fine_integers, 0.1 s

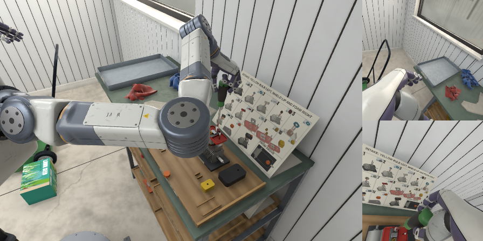R 446 -618 355, 0 0 -100, 29 -96 0, 32, tips 14 23 125, 24 70 126, 7 70 125, -9 39 59, -21 39 53. L 519 274 436, 25 -73 -64, -91 -41 11, 96, tips 15 12 123, 21 -106 124, 4 -106 125, -13 -107 122, -28 -104 102. Camera -219 -630 739, 75 18 -63, 23 -97 0
44630,-61828,35472,-31073,-4547,11,3224,1367,2284,12460,2388,7032,12578,667,6985,12536,-925,3947,5931,-2125,3946,5346,51928,27377,43617,20840,-12734,8818,9600,1504,1196,12310,2112,-10563,12425,399,-10617,12531,-1256,-10692,12153,-2815,-10436,10223

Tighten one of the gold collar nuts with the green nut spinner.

44562,-61942,35472,-28674,-12812,16,3907,1467,1984,12460,2313,7513,12584,667,7371,12546,-925,3947,6331,-2125,3946,5746,51807,27275,43698,20854,-12736,8830,9600,1503,1196,12309,2112,-10563,12425,399,-10616,12531,-1257,-10692,12153,-2815,-10435,10223
